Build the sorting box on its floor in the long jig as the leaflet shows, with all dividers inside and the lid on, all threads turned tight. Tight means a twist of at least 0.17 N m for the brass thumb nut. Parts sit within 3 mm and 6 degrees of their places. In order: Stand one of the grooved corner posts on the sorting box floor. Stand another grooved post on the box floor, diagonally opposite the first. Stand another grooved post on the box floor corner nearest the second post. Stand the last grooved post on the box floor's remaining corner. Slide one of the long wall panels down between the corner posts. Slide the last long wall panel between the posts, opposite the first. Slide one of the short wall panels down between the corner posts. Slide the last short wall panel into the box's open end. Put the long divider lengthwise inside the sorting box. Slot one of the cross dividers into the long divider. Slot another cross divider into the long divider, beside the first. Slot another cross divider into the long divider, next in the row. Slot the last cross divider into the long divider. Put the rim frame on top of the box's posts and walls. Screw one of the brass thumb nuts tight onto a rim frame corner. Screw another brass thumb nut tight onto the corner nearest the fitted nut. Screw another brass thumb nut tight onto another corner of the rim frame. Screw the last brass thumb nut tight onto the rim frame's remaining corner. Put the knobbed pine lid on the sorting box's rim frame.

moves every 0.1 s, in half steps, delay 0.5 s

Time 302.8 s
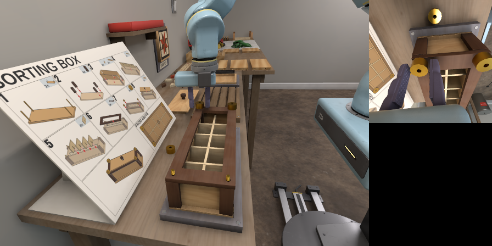C527 R510556383500600500599500511032e562444400

R500500500500502500468
R500500500500512500500
R501500498500524500500
R502500493500556500500
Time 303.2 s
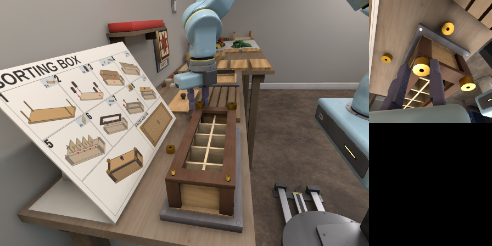C527 R509556384500600500587500550032e562445403

R501502489500588500500
R501502487500604500500
R501502487500608500500
R499502488500606500500
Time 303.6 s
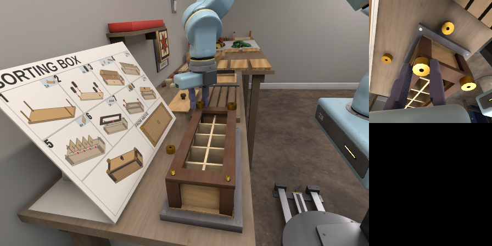C527 R509556384500600500590500544024e562445402

R497502488500608500500
R495502489498606501500
R493502490498606501500
R493502491499608498500
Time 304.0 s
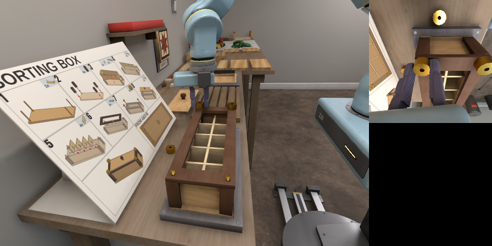C527 R509556382500600500598500479023e561443393

R492502494499608498500
R493502496498606499500
R493504496498608499500
R493504498498608499500
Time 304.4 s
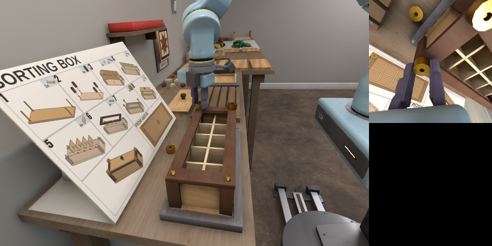C527 R508556380499600500551500414023e559441384

R494504500498608499500
R492504502498608499500
R495504504498608499500
R497504503498606499500
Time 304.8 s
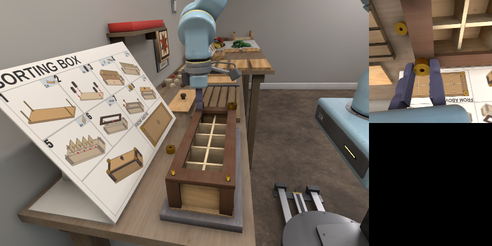C527 R506556380499600500472500404023e558442376

R499504504498606499500
R501504504498608499500
R503506503498606499500
R507506502498608499500
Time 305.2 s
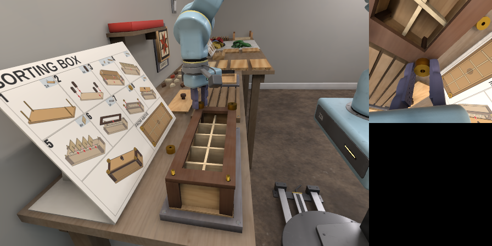C527 R504556382499600501410500456022e556443367

R509506502498608499500
R510506499498606499500
R512506499498606499500
R512506497497592497500
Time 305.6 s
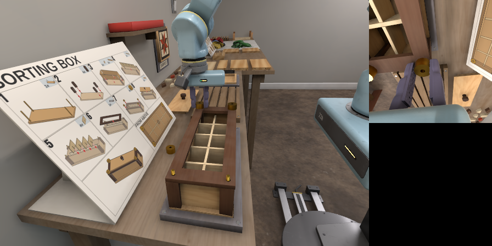C527 R504556384500600501406499535022e554445359

R510508493497572497500
R507506494498542499500
R504506493
hold
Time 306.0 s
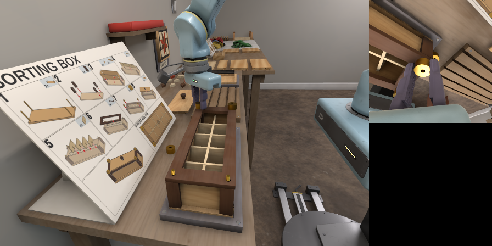C527 R505556386499600501461499592022e553448350

hold
R503506495498498499510
R501506498498490499500
R497506497498450499500
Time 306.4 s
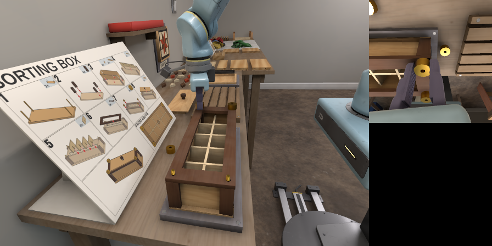C527 R507556386499600501505499600022e552450345

R490502494498406501500
R487502491498386501500
R487500489500382500500
R488500487500382500500e506484552
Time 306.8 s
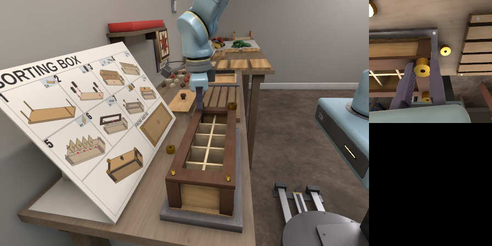C527 R507556386499600501505499600028e552450346

R491500484498380501500e508486552
R494498485498382501500
R498498484501384502500
R503500487501386502500
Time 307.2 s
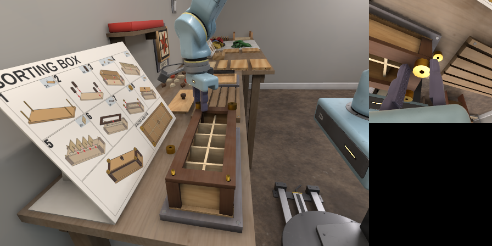C527 R505556386500600500441500581032e553447355

R505500488500384500500
R507498490500386500500
R510498491501386502500
R513500494501384502500
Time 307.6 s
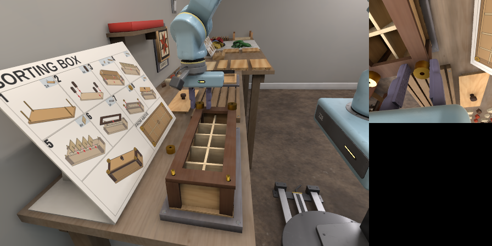C527 R503556382500600500400500504032e555444365

R513500501500394500500
R507498502500434500500
hold
R501500498500498500500
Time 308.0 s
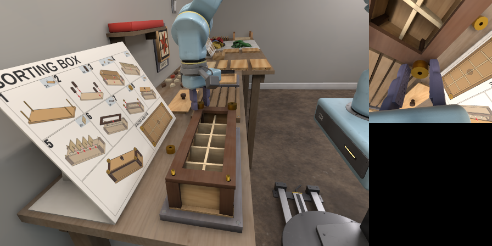C527 R504556380500600500434500425032e557442373

hold
R500500500500502500468
R499500502500512500500
R497500505500528500500
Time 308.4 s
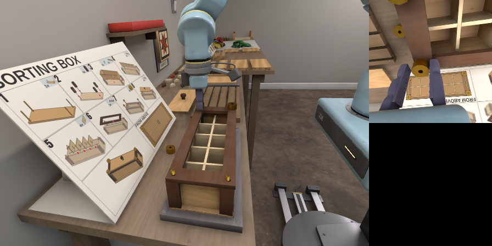C527 R506556379500600500491500400032e558442379

R494500502500562500500
R490500503499596498500
R491500505499610498500
R491500507500612500500
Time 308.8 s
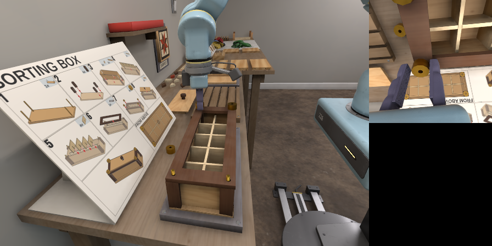C527 R506556379500600500489500401026e558441378

R494500508499610498500
R496502509499610498500
R500502508499610498500
R503502510499612498500
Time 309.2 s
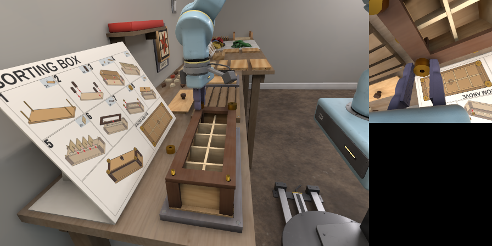C527 R505556381500600500438500421023e557442372

R505502509499612498500
R508502506499610498500
R510504506497610497500
R511504503497612497500
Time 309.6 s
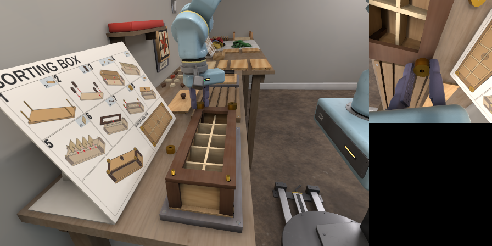C527 R504556383500600500400500494023e555444364

R513504501499612496500
R514504498499604496500
R509504495498564499500
R505504495498520499500
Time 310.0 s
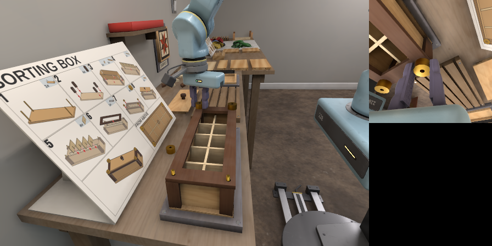C527 R504556385499600501430499572023e553446355

R503504495
hold
R503504495498498499510
R503504497498498499509
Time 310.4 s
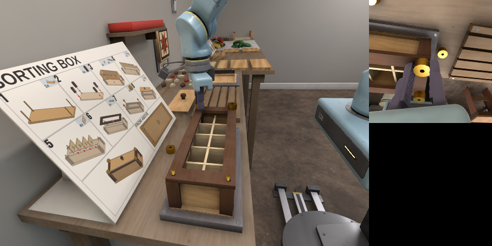C527 R506556386499600501502499600023e552450346

R502504499498490499500
R496502499499450498500e501488533
R489502497500406500500
R486500496499386502500
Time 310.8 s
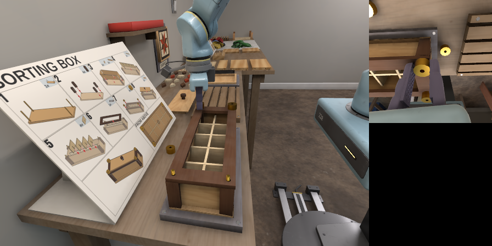C527 R506556386499600501506499600025e552450346

R490500493500382500500
R489498491500384500500
R490498486498386501500
R496498487499386502500
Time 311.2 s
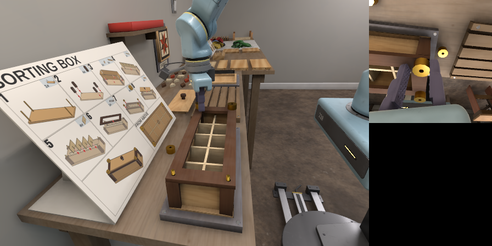C527 R505556386500600500470500595033e552448351

R501500487501386502500
R503500487501384502500
R503498487500384500500
R507498490500386500500
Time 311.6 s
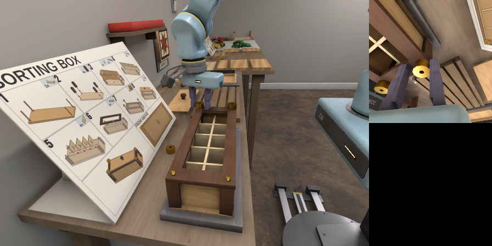C527 R503556384500600500407500536033e554445361

R509500489501386502500
R513500496501386502500
R515500500502394499500
R507500502500436500500
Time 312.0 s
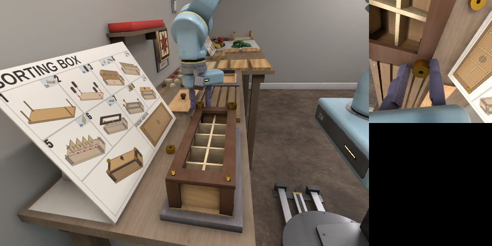C527 R503556381500600500413500451033e556443370

R502500499500478500500
hold
hold
R498500501500512500467
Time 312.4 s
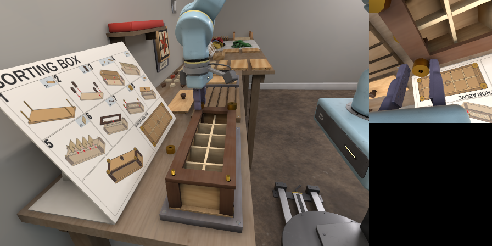C527 R506556380500600500481500402033e558442378

R496500501500528500500
R494500502500560500500
R490500503500588500500
R490500503500600500500
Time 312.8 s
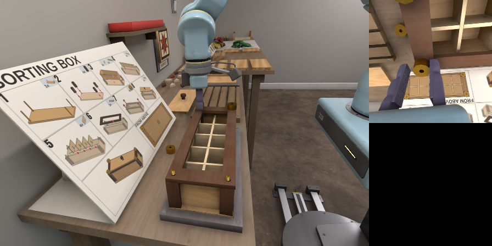C527 R506556380500600500491500400033e558442379

R493500504500602500500
R493500506499604498500
R496500507498602499500
R498502509498602499500
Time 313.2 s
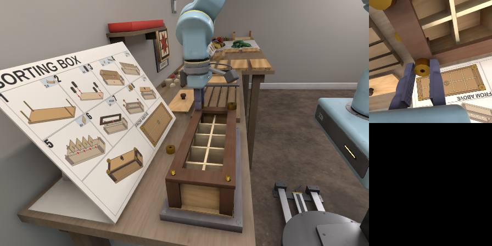C527 R505556380500600500450500413022e557442374

R500502508499602498500
R502502508499604498500
R504502507499602498500
R508502506499602498500
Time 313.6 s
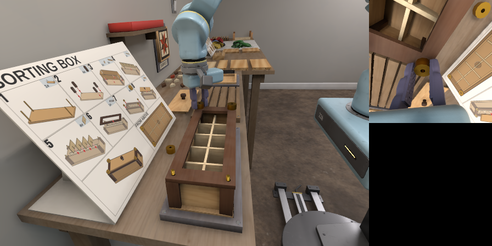C527 R504556382500600500404500474022e555443367

R510502506498602499500
R511504503497600497500
R511504501497600497500
R510504499497586497500
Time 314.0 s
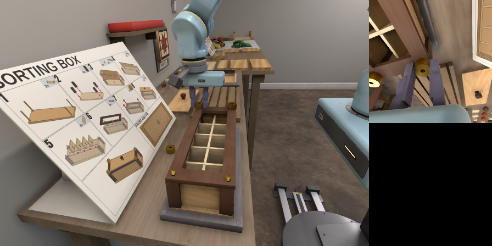C527 R504556384499600501413499550022e554445359

R510504497498570499500
R507504496498542499500
R503504497
hold
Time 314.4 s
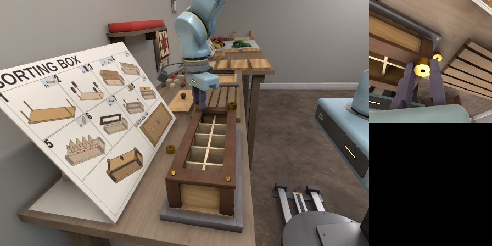C527 R505556386499600501472499596022e553448350

hold
R505504496499532498500e498506492
R507504496499556496500
R507504494498544499500
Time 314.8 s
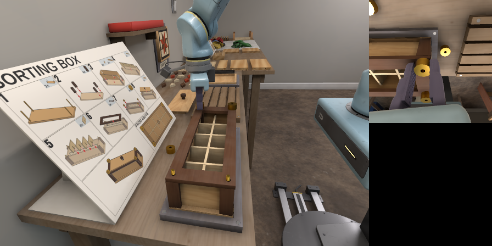C527 R506556386499600501504499600022e552450346

hold
R503504495
hold
R503504495498502499510
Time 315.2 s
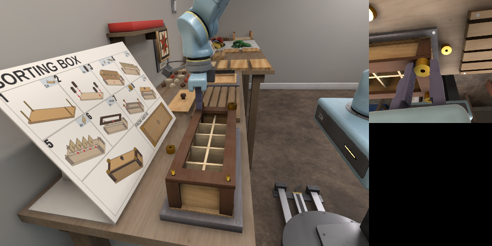C527 R507556386500600501524499597023e552451344

R503504495498502499506
hold
hold
R501500496
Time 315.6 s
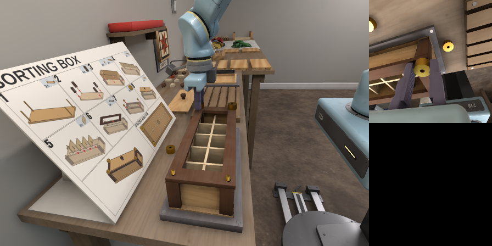C527 R507556386499600501530500595023e552451343

R502482499
R503462503499494498500
R500452500500466500500
R494456493500436500500
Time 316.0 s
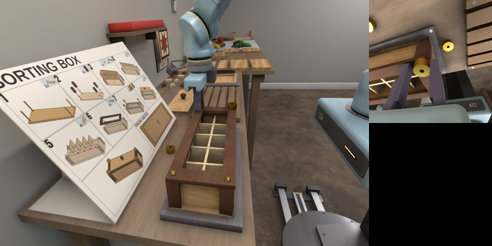C527 R507556386499600500531500595029e552451343

R490474488502416499500
R487492485502406499500
R485500483500402500500
R487500485500402500500
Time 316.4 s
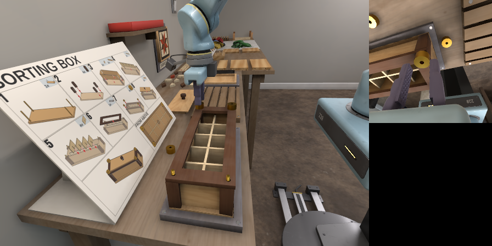C527 R507549386500600500521500598029e555447344

R487498485502402499500
R487500483502402499500
R487500483502402499500
R487498483502402499500
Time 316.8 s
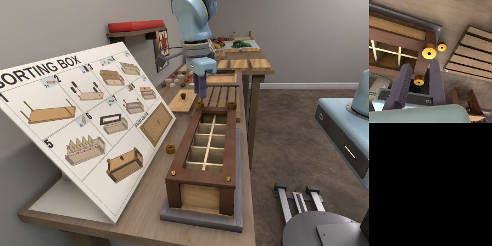C527 R505546383500600501454499589029e558442350

R487498485501404498500
R487500485501404498500
R487500485501402498500
R489500482501402498500
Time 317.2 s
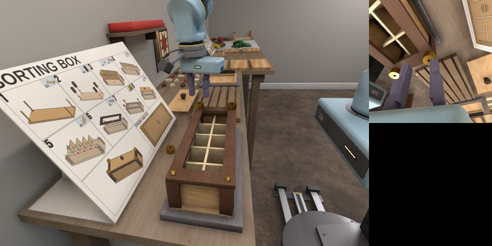C527 R502546379500600502405499532029e559441356

R487500483501402498500
R487500483501402498500
R487500485501402496500
R487500485501402496500
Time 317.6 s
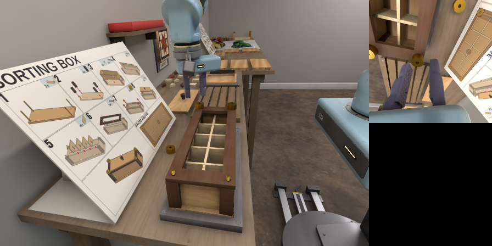C527 R499546376500600504409501459029e559440362

R487500485501402498500
R489498482501404498500
R487498483503402495500
R487500485503402495500
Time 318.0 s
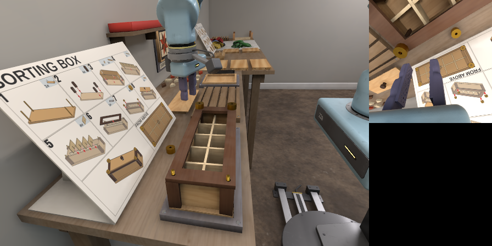C527 R496546372500600504462504408029e558441367

R487500485501402496500
R487500485501404496500
R487500483500402494500
R487506483502404493500
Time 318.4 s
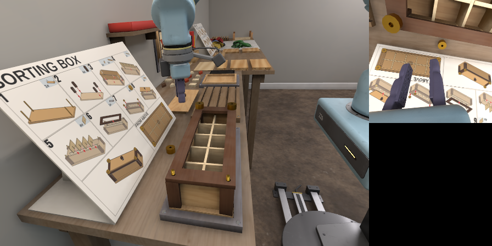C527 R494546368500600506535505407029e556442372

R489528489501418496500
R491554490501436496500
R495582495501464498500
R497596497500488500500
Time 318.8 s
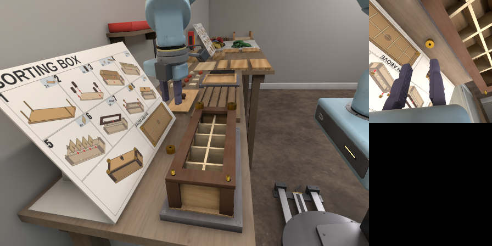C527 R491546364500600506590503456029e554445376

R500580500
R500552500
R502524499
hold
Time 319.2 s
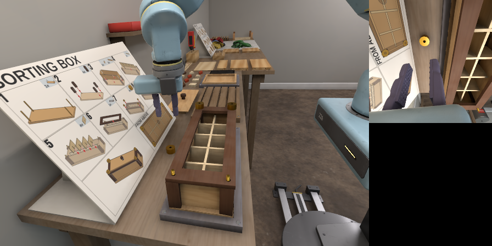C527 R489557362500600508600499503029e547452378

R500500500
hold
R500502500
R500512500
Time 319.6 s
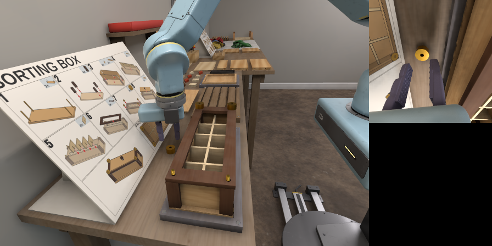C527 R489570362500600507600499504029e542459378

R500524500
R498530501498500501500
R498528501
R498524501
R498518499
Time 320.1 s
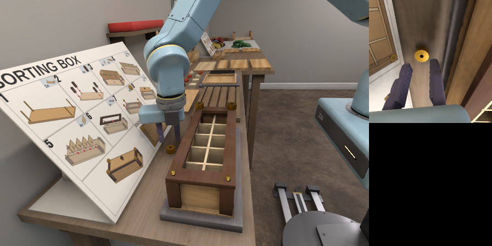C527 R489571362500600507600500504029e541460378

R498512501
hold
hold
hold
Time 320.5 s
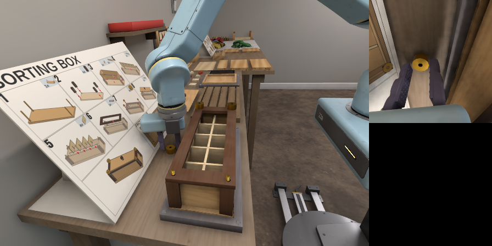C527 R489577362500600506600500504029e539464378

R502498499500500500471
hold
R500500500
hold
hold
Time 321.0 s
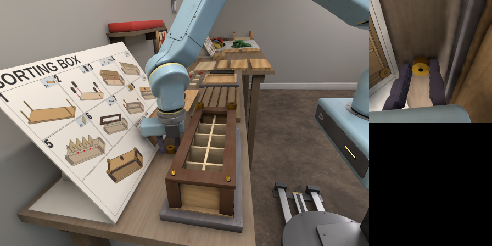C527 R488579362500600507600500504029e538465378

hold
R500486500
R500460500
R500428500
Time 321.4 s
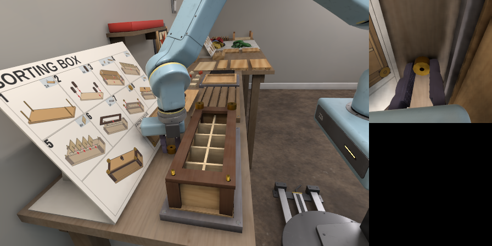C527 R489578362500600507600500504023e538465378

R500404500
R502396491499494498500
R502400479499484498500
R505428451500464500500
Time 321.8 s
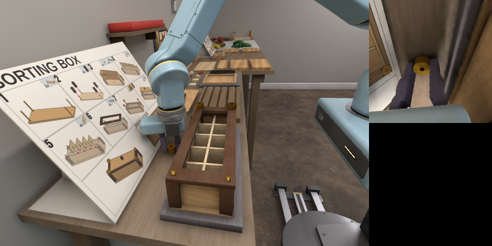C527 R489575362500600507600500504022e540462378

R508466417500438500500
R508494394499422498500
R506502388499420498500
R509500390498420501500
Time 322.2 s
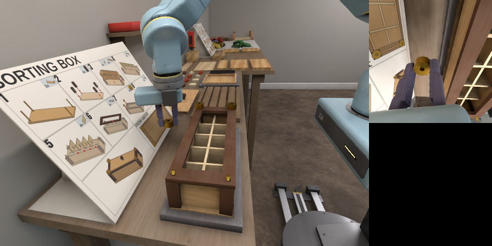C527 R489553360500600506600500510022e549451378

R507498392499422502500
R506500411501434502500
R506500438501456502500
R502500464500474500500
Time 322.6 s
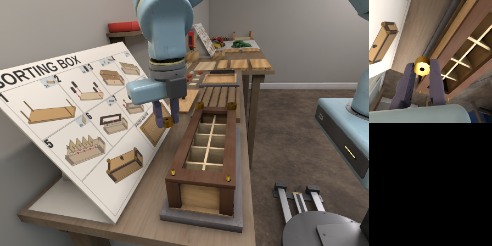C527 R490549339498600505581499559022e548450372

R501500487
hold
hold
hold
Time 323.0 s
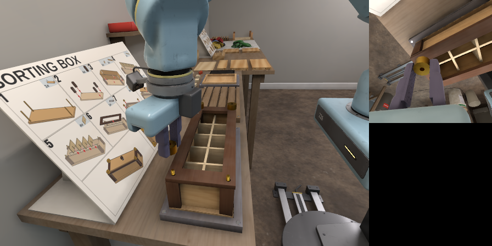C527 R492549320494600503543499590022e546453364

R499514498e491510505
R501526496
R501528498
R502522499498500501500
R500516500
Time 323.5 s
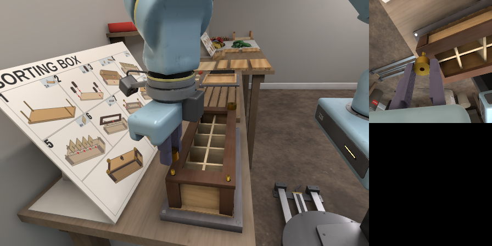C527 R492549318495600503539499592022e545454363

R498512501
R500506500
R500502500
hold
